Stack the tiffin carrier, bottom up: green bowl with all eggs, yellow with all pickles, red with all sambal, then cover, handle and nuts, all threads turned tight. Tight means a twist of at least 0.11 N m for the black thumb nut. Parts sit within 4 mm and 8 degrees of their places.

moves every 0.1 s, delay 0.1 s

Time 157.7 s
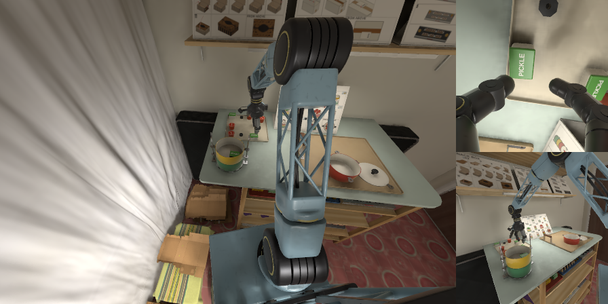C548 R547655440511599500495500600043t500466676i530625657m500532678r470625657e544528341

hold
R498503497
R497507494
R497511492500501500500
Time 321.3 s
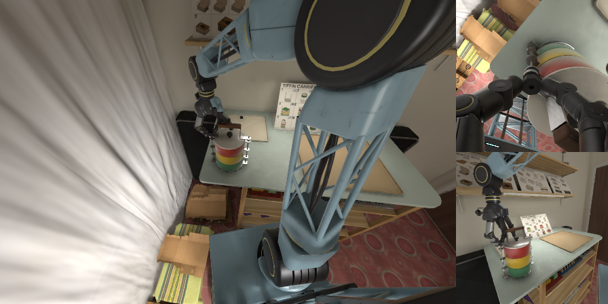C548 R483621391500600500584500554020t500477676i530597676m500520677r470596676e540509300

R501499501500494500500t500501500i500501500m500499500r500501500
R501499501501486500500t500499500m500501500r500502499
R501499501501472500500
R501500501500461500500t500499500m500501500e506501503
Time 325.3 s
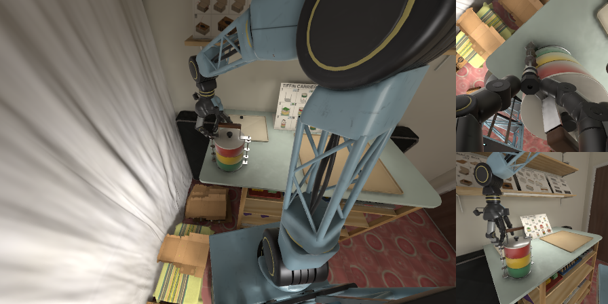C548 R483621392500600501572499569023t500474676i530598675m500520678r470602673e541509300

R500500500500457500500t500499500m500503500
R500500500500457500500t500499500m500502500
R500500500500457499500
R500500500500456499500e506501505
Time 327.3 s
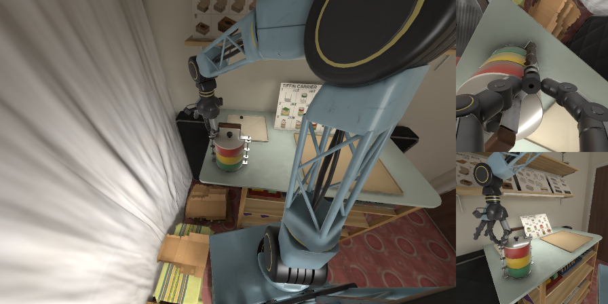C548 R483621391500600500469500595021t500476676i530623658m500520678r470622660e543510302

R500500500500543500500i500492506r500492506
R500500500500543500500t500509497i500492506m500490496r500492506
R500499500500543500500i500492506m500490497r500492506
R500499500500543500500i500492505r500492505
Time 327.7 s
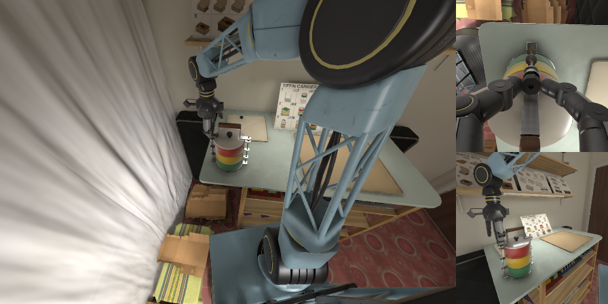C548 R483621391500600500522500597020t500477676i530614665m500519677r470614666e542510302

R500500501501543500500i500492505r500492505
R500500501501543500500i500492505r500492505
R500499501500539500500i500492505r500492505
R500500501500524500500i500492505r500492504
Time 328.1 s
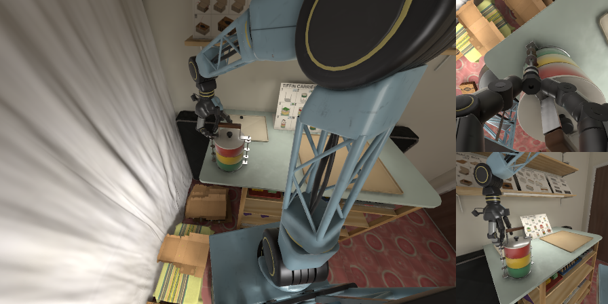C548 R483621391500600500579500561020t500477676i530603672m500520678r470603672e540509301

hold
hold
Ri500499500r500496501
Rt500506498m500493497r500498501
R501499501500496500500t500502499m500498499r500501500
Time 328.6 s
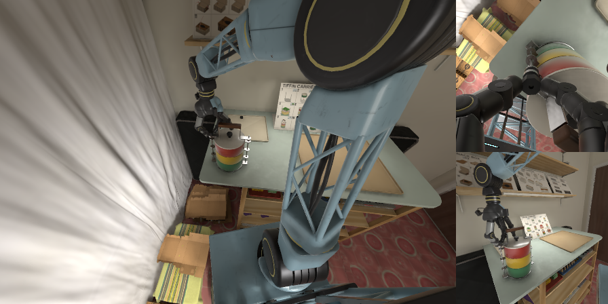C548 R483621391500600500584500555020t500477676i530598675m500519678r470596676e540509300

R501499502500489500500t500499500i500501500m500501500
R501499502500475501500
R501500501500463501500t500499500m500501500e506500503
R501500500500457500500m500502500
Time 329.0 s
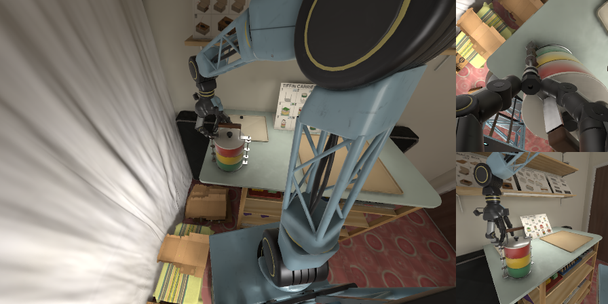C548 R483621391500600500573500568023t500475676i530599675m500520678r470598675e540509300

R501500500500456500500t500499499m500503500
R500500500500456500500m500502500
R501500500500456500500t500499499
R500500500500456500500
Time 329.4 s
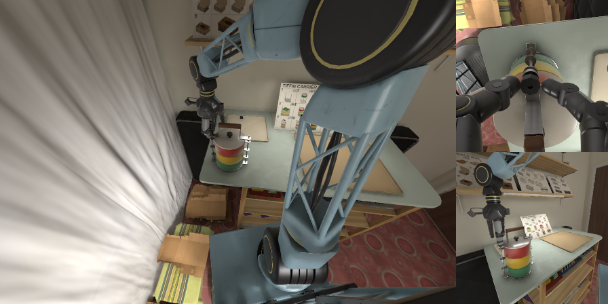C548 R483621392500600500512500599027t500473676i530599675m500523678r470598675e543510302

R500500500500457500500t500500501i500506497m500501500r500506497
R499500500500457500500i500514492r500516491
R500500499500457500500i500514491m500502500r500516490
R499500499500463500500i500517487r500515490
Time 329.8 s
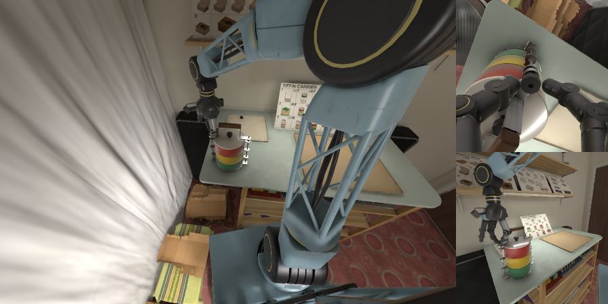C548 R483621392500600500458500591028t500473676i530605672m500523678r470604672e544510302

R500499500500479500500i500512490r500511491
Rr500510492
R500500500
R501500500i500507494
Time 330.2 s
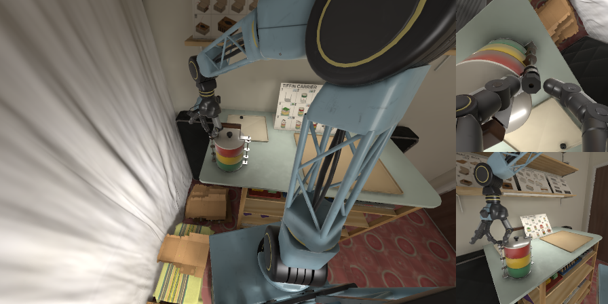C548 R483621391500600500429500571029t500473676i530617664m500525678r470619662e544510303

R501500500500502500500t500504499i500507494m500498500r500503497
R500501500500506499500t500506499m500496500
R499501500500514499500t500506500
R499501501500528500500t500504500m500496500
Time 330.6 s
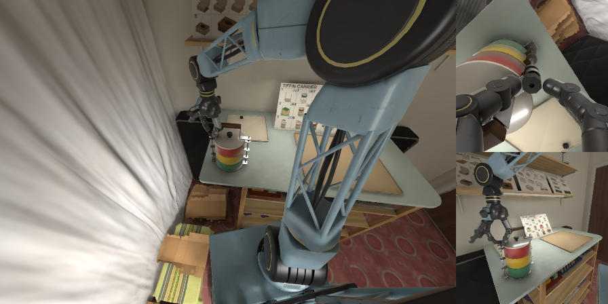C548 R483621391501600500434500575023t500476676i530623659m500523678r470622660e544510303

R500500500500538500500t500501500m500498500
R500500500501543500500t500504498i500499501m500495498r500501499
R499501500501544500500t500507497i500495505m500490496r500497502e499500499
R500500500500544500500t500508497i500491508r500493505
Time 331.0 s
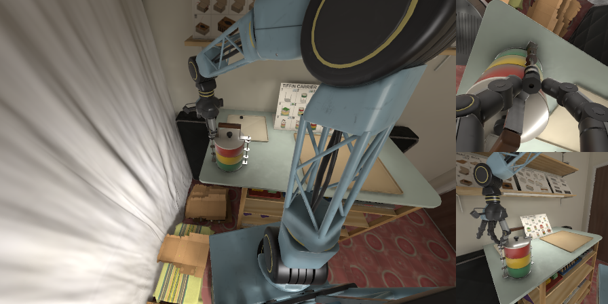C548 R483621391501600500474500597022t500476676i530623658m500521678r470621661e543510302

R500500501500543501500t500509497m500490496r500493506
R499500501501543500500i500492506m500490497r500496503
R500500501501543500500i500492506r500498501
R500500501500543500500i500492505
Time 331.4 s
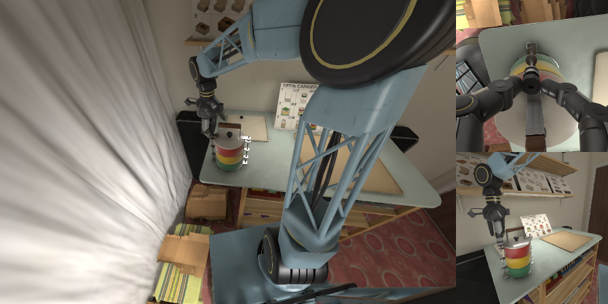C548 R483621391500600500536500593020t500477676i530614666m500520677r470611668e542510302

R500500501500543500500i500494504r500497502
R500500501501534500500i500497502r500495503
R500500502501518500500i500496502r500495503
Ri500497501
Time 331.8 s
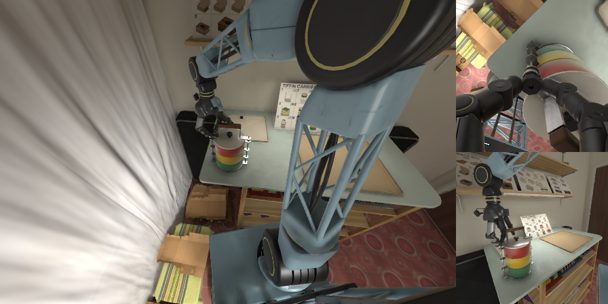C548 R483621391500600500581500559020t500477676i530607671m500520677r470607671e540509301

Ri500498501r500497502
Ri500496502r500497502
hold
R501500502500498500500t500504499i500498501m500495499r500499500
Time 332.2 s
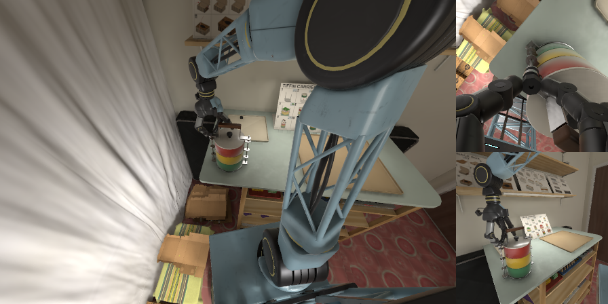C548 R483621391500600500584500555020t500477676i530602673m500520677r470602674e540509301

R501499502500494500500t500501500i500503499m500499500r500502499
R501499502500484500500t500499500i500503498m500501500
R501499501500470500500
R501500501500459500500t500500499m500502500
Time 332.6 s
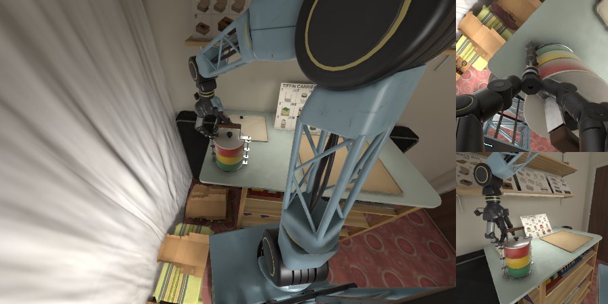C548 R483621391500600500578500563022t500475676i530603673m500520678r470604673e541509301

R501500500500456500500t500499499m500502500
R501500500500456500500m500502500
R501500500500456500500
R500500500500457500500
